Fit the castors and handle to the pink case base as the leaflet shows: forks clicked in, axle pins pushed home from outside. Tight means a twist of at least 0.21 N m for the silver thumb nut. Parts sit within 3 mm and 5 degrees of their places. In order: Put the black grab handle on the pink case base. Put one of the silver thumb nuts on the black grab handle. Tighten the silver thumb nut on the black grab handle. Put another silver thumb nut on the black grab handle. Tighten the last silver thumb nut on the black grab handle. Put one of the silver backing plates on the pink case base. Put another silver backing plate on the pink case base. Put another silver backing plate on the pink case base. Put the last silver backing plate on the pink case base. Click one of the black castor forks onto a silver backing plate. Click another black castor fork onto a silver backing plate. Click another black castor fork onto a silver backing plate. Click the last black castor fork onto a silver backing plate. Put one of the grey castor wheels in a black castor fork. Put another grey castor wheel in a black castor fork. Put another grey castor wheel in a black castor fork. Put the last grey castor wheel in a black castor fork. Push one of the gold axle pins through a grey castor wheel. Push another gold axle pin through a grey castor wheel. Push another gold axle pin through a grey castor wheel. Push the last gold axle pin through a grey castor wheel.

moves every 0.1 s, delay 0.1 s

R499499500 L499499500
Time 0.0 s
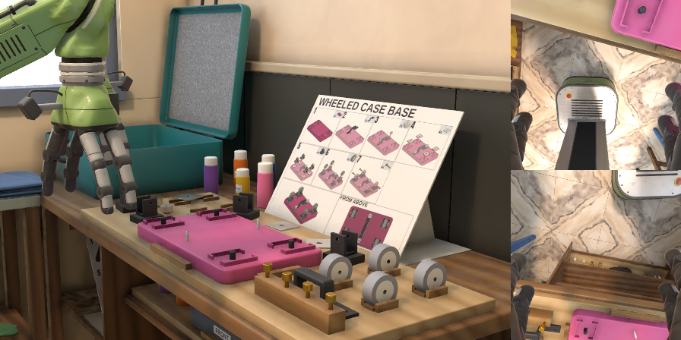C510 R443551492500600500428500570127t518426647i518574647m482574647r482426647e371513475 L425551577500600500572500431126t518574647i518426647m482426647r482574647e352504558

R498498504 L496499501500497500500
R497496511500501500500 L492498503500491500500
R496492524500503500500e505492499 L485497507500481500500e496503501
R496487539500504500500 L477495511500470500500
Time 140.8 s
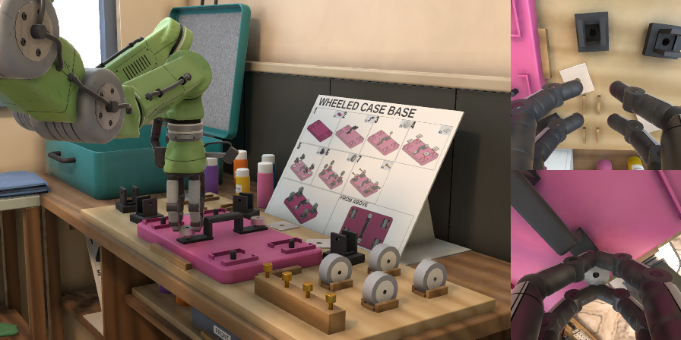C510 R470578555500600500484500401000t519495645i518505645m482505645r482496645e442520482 L456564623500600500445500583024t519520646i518480647m482480647r482520647e405529572

R499500499500560500500
R500500499500560500500
R499500499500560500500
R499500499500560500500
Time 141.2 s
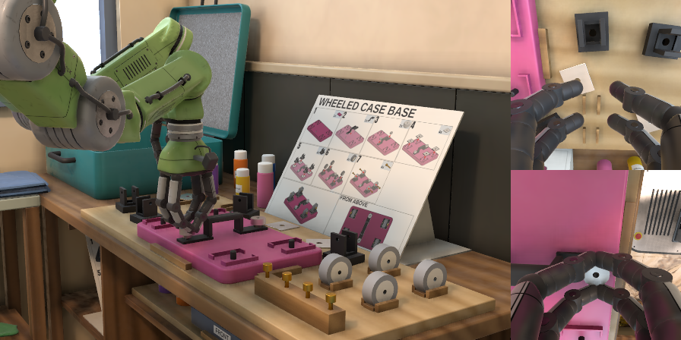C510 R470578555500600500415500448000t519495645i518505645m482505645r482496645e442522482 L456564623500600500445500583024t519520646i518480647m482480647r482520647e405529572

R499500499500560500500
R500500499500560500500
R500500499500560500500
R500500499500560500500
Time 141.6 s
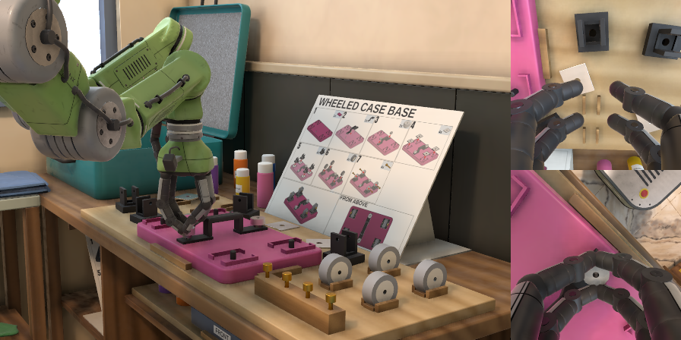C510 R470578555500600500402500520000t519495645i518504645m482505645r482496645e443526483 L456564623500600500445500583024t519520646i518480647m482480647r482520647e405529572

R499500499500560500500
R499500499500560500500t499527481i500462470m500460469r500538470
R500500499500560500500t499528481i500461469
R500500499501560500500
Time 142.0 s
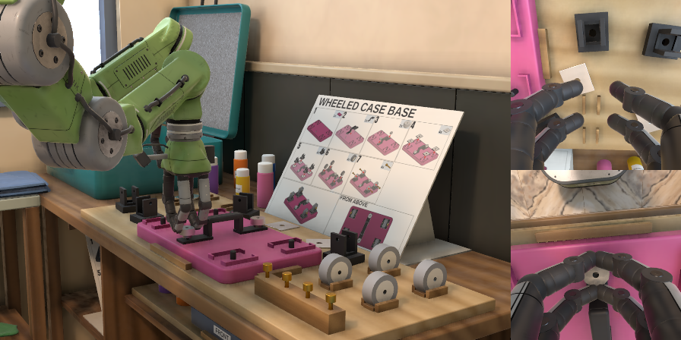C510 R470578555500600500460500592000t519495645i518505645m482505645r482496645e443529483 L456564623500600500445500583024t519520646i518480647m482480647r482520647e405529572

R499500499501561500500
R500500499500556500500
R500500499500536500500
R500500499500515500500
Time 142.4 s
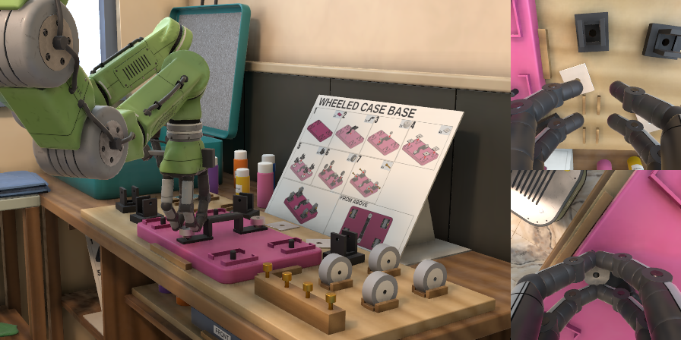C510 R470578555500600500539500592000t518495645i518505645m482505645r482496645e443532484 L456564623500600500445500583024t519520646i518480647m482480647r482520647e405529572

hold
hold
R500496499t500527481
R500493499500496500500t500520487i500470479m500469479r500529480
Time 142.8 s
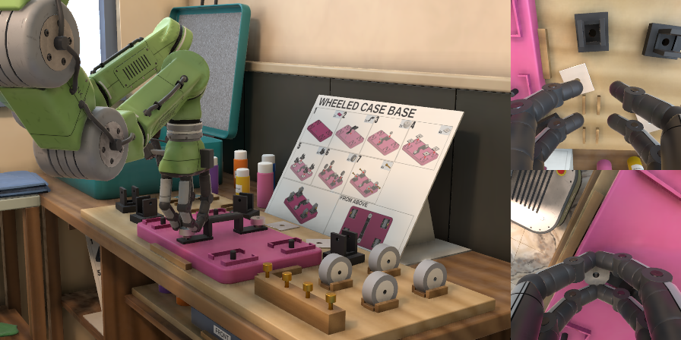C510 R470578555500600500544500590000t518495645i518505645m482505645r482496645e443532484 L456564624500600500445500583024t519520646i518480647m482480647r482520647e405529572

R500494499500476500500t500505497i500490494m500489494r500509495
R499498499500454500500t500493501i500506501m500505501r500493501
R499499499500442500500t500492502i500508502m500507502r500492502
R499499499500440500500m500507501
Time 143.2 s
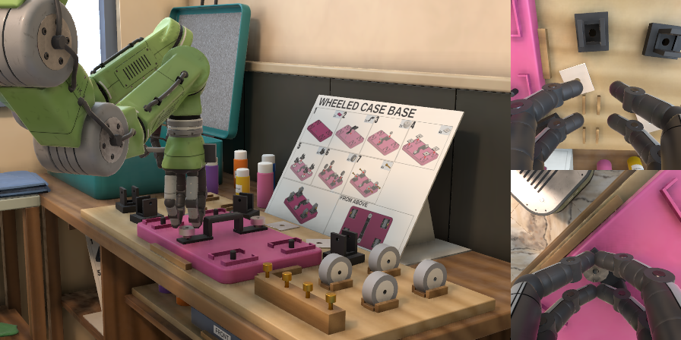C510 R470577555500600500503500600000t519491645i518507645m482507646r482493645e443531484 L456564624500600500445500583024t519520646i518480647m482480647r482520647e405529572

R500499499500440500500t500497501
R500500499500440500500i500502500m500502500r500498500
R500500499500440500500
R499500499500440500500
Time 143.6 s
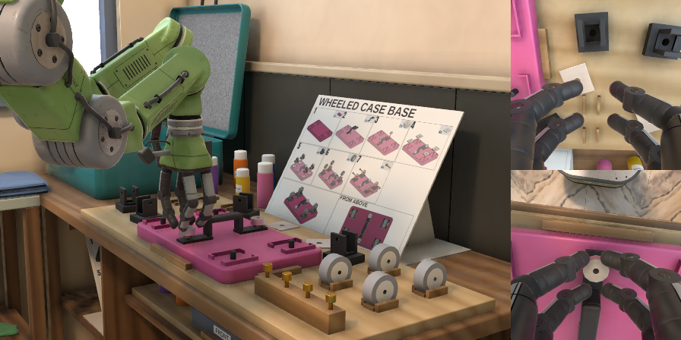C510 R470577555500600500426500567010t519487647i518513647m482513646r482488647e443528483 L456564623500600500445500583024t519520646i518480647m482480647r482520647e405529572

R499499499500440500500
R499499499500440500500
R500499499500440500500
R500500498500440500500
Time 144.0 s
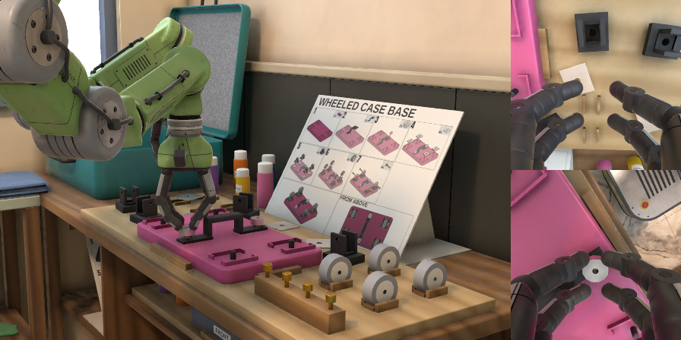C510 R470577555500600500401500488010t519487647i518513647m482513646r482487646e443525483 L456564624500600500445500583024t519520646i518480647m482480647r482520647e405529572

R499500498500440500500
R500499499500440500500
R500499499500440500500
R500499499501439500500
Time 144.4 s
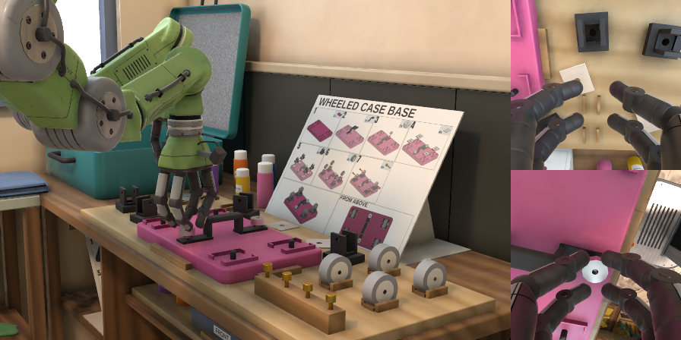C510 R470577555500600500444500417010t519487647i518513647m482513646r482487646e443522483 L456564623500600500445500583024t519520646i518480647m482480647r482520647e405529572

R499500499501440500500
R499500499500440500500
R499499499500440500500
R500499499500440500500
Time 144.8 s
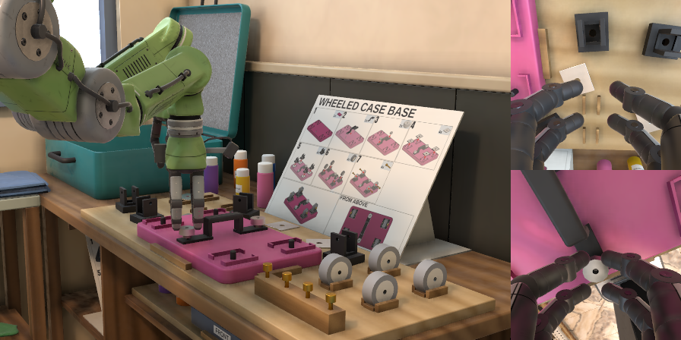C510 R470577555500600500526500404010t519487647i518513647m482513646r482487646e443520483 L456564623500600500445500583024t519520646i518480647m482480647r482520647e405529572

R500499499501440500500
R500499499501440500500
R499500499500440500500
R499500499500440500500
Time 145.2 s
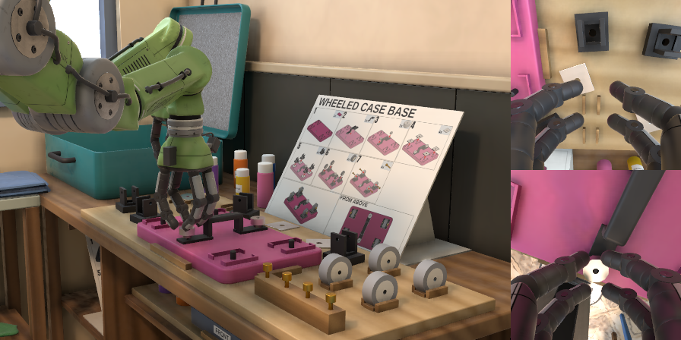C510 R470577555500600500585500448010t519487647i518513647m482513646r482487646e442516482 L456564624500600500445500583024t519520646i518480647m482480647r482520647e405529572

R500503499500440500500
R500506499500444500500
R500505499500464500500
R499504498500485500500
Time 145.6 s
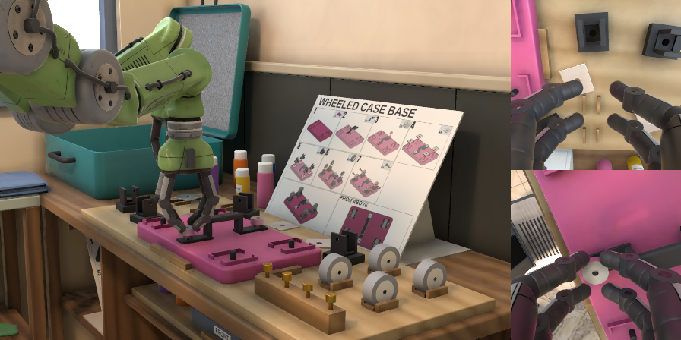C510 R470578555500600500594500535009t519487647i518511646m482513646r482487646e442514482 L456564623500600500445500583024t519520646i518480647m482480647r482520647e405529572

hold
Ri500503501
Rt500503500i500500501m500498500r500503500
R500499499t500505500i500497501m500495500r500505500
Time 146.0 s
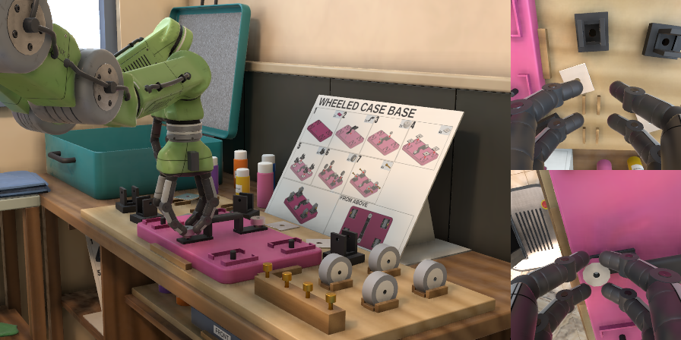C510 R470579555501600500591499541008t519487647i518511646m482513646r482487646e442514482 L456564624500600500445500583024t519520646i518480647m482480647r482520647e405529572

Rt500505500i500496501
Rt500505500i500495500m500495500r500505500
Rt500505500i500494500m500495500r500505500
Rt500505497i500491496m500493497r500507497
